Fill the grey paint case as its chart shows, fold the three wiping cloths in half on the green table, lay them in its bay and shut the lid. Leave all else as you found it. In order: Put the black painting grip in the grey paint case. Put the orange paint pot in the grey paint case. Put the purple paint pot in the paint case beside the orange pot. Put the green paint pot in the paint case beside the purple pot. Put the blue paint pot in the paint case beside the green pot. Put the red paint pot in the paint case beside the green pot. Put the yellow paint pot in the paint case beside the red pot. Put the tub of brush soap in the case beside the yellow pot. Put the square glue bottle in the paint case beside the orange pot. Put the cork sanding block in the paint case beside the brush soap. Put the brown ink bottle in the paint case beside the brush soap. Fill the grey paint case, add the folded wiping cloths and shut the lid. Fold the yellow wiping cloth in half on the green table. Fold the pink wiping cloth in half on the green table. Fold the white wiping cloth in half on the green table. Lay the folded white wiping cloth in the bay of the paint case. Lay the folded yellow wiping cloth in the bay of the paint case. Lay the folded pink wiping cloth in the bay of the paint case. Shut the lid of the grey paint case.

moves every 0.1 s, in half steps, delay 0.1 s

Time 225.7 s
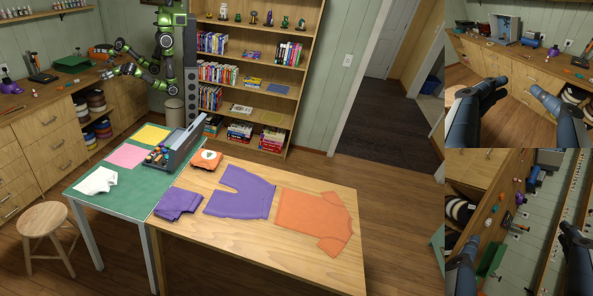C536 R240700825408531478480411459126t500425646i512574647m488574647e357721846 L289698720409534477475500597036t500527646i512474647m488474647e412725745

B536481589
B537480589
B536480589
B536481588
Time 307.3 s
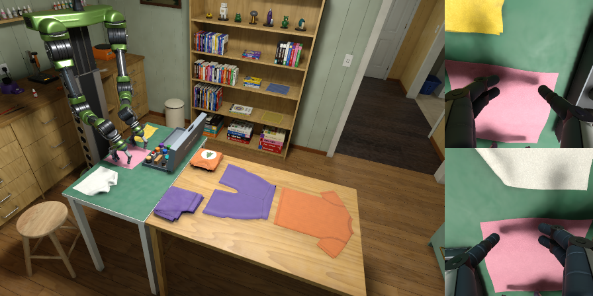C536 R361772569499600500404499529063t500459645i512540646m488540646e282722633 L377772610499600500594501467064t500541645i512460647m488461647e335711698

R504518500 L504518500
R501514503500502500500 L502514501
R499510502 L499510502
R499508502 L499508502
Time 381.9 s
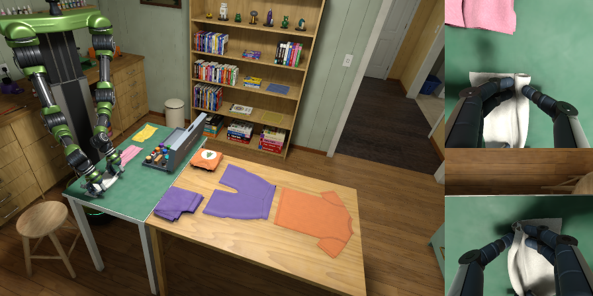C536 R347777503497600501403497525008t500489640i512514643m488514643e276710573 L359777543497600501595504469007t500510640i512486643m488486643e327695629

Rt500504501i500495500m500495500 Lt500498501i500504500m500505500
Rt500498504i500500502m500500502 Lt500502504i500500502m500500502
Rt500496504i500502502m500502502 Lt500504504i500498502m500498502
Rt500496503i500502502m500502502 Lt500504503i500497502m500497502
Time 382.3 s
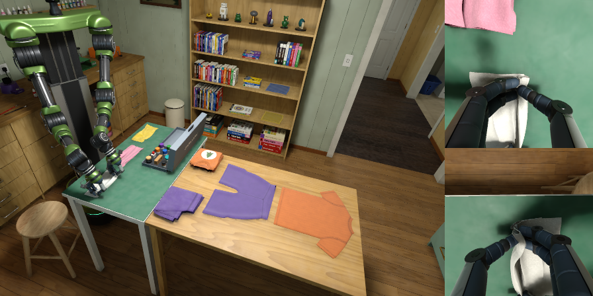C536 R347777503497600501403497525000t500494640i512508643m488509643e276710573 L359777543497600501595504469000t500506640i512491643m488492643e327695629

Rt500496502i500502502m500502502 Lt500503502i500498502
Rt500497502m500502502 Lt500503502
Rt500497502i500501501 Lt500503501i500498501m500498501
Ri500501501 Lt500503501
hold
Lt500502501i500499501m500499501
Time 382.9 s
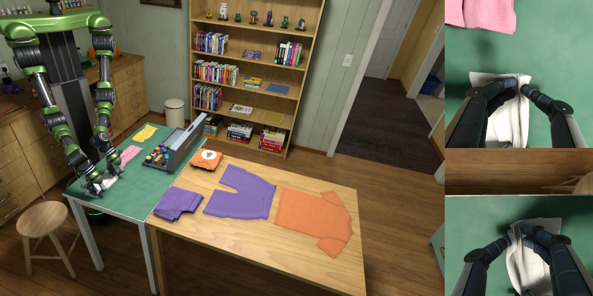C536 R347777503497600501403497525007t500487645i512511646m488512646e276710573 L359777543497600501595504468006t500511644i512488645m488488645e327695629

hold
hold
Rt500499500m500501500
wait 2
Rt500502500i500499500m500498500 Lt500499500i500501500m500502500
Rt500510496i500493497m500492497 Lt500491496i500507497m500508497
Rt500519491i500486494m500485494 Lt500483492i500514494m500514494
Rt500522488i500483492m500483492 Lt500479489i500517492m500517492
Rm500485493
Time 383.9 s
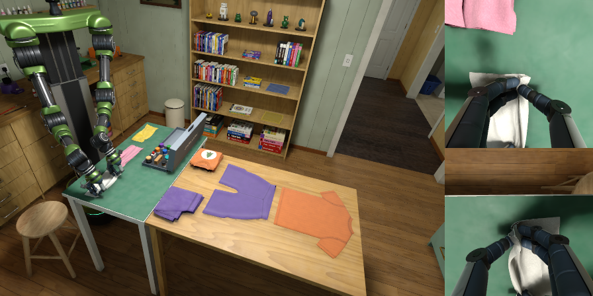C536 R347777503497600501403497525000t500493643i512508645m488508644e276710573 L359777543497600502595504469000t500505641i512493644m488493644e327695629

Ri500485493 L498498504i500513494m500514493
hold
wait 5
R498492504 L498492504
R498488504 L498486504
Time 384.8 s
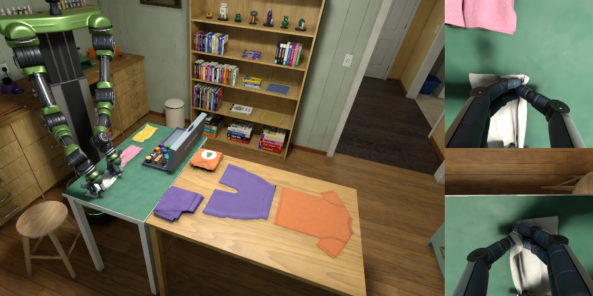C536 R347777503497600501403497525000t500494642i512507644m488507644e276710573 L359777543497600501595504469000t500504641i512494644m488493644e327695629

R498480504 L498480504
R497476505 L497476505
R496472505 L496472505
R496472505 L496472505
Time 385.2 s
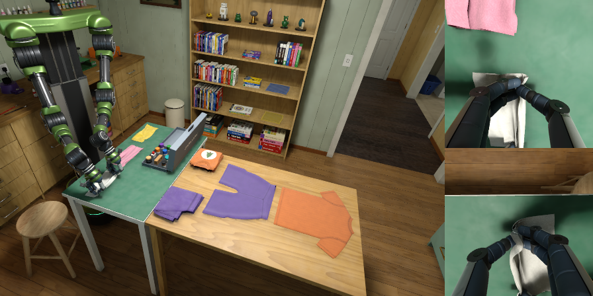C536 R347775503497600501403497525000t500494642i512507644m488506644e276711573 L359775543497600501595504469000t500504641i512494644m488493644e327696630

R496474503 L496474505
R498478504 L498478504
hold
hold
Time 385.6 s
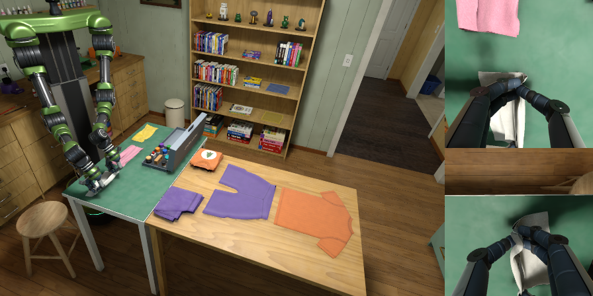C536 R346771504497600501403497525000t500494642i512507644m488506644e275711574 L358771543497600501595504469000t500504641i512494644m488493644e326698632

hold
hold
R496486505 L496484505
R491472505 L493472505
R488458507 L488458507
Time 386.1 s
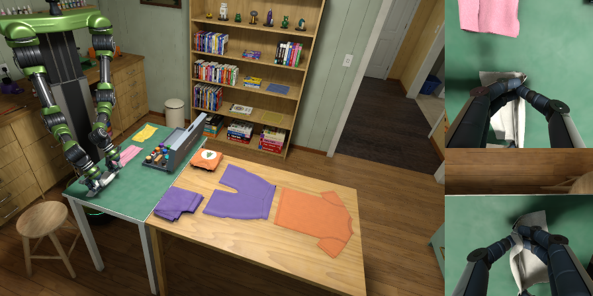C536 R346770504497600501403497525000t500494642i512507644m488506644e275711574 L358770543497600501595504468000t500504641i512494644m488493644e326698632

R485446508 L485448508
R482440509 L482440509
R480434508 L482436509
R480432508 L481432511
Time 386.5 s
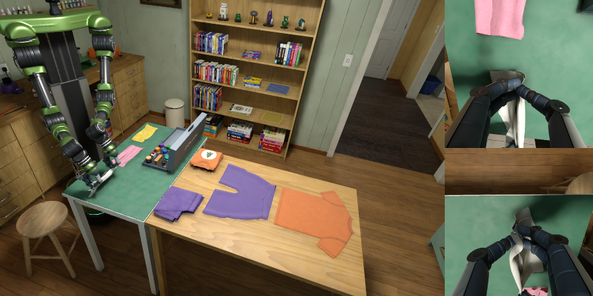C536 R344763505497600501403497525000t500494642i512507644m488506644e274712575 L356763544497600501595503469000t500504641i512494644m488493644e325700634

R480432508 L480432510
R480432508 L480432510
R480432510 L480432510
R482434514 L482434514
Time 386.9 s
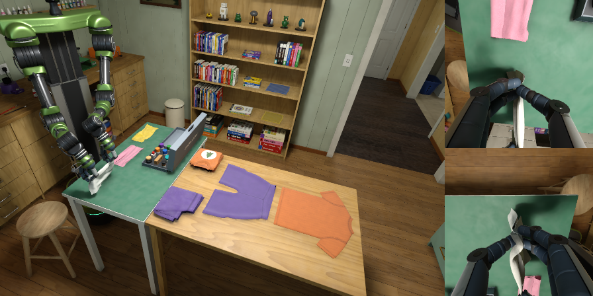C536 R341752505497600501403497525000t500494642i512507644m488506644e272713576 L353752545497600501595503469000t500504641i512494644m488493644e324701636

R484438519 L486440520
R489448532501500503500 L490448531
R492456543 L494456544501500503500
R496466558502502505500 L499466557500502504500
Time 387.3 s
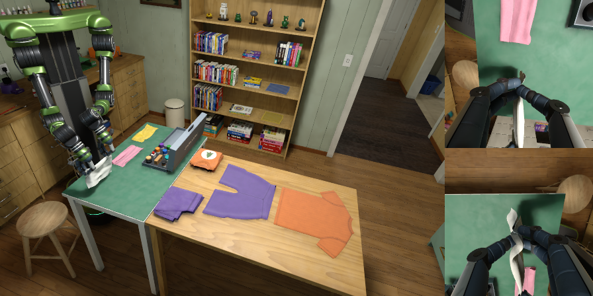C536 R338743508497600501403496525000t500494642i512507644m488506644e272713576 L351743548497600501595503469000t500504641i512494644m488493644e323703637

R501472567 L502474568502502505500
R503478575502502505500 L506480574502502505500
R503482580502502505500 L506482579502502505500
R503482580 L506484579503502504500
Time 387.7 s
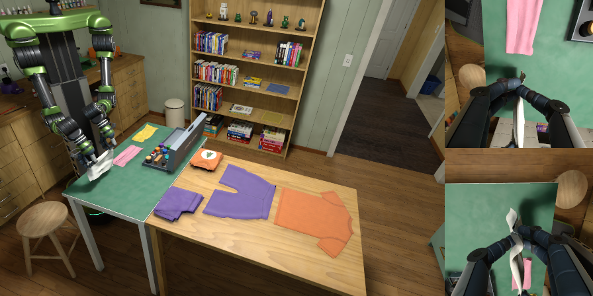C536 R339739518494600502404494526000t500494642i512507644m488506644e271715580 L351739558494600502594506468000t500504641i512494644m488493644e323707643

R503484580502502505500 L506484579503502504500
R504484578503502504500 L507484577503502504500
R503484575502502505500 L506484574502502505500
R503486566503502504500 L506486565502502505500
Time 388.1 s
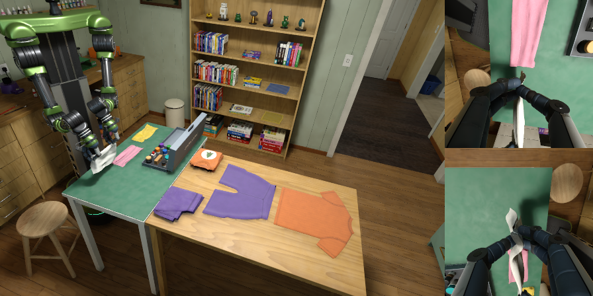C536 R339737530492600503404492527000t500494642i512507644m488506644e270717586 L352737569492600503594508467000t500504641i512494644m488493644e323712651

R504488555 L506488556
R501492538 L504492538
hold
hold
